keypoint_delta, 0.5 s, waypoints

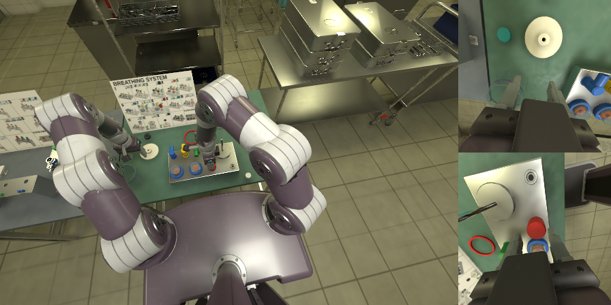R -88 759 355, -1 100 1, 19 2 -98, 54. L -445 764 391, 0 100 1, 98 0 19, 56. Base. Camera 890, 0 88 47, 100 0 0

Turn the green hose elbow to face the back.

R461491544456499471546499528 L500500500 B500500500
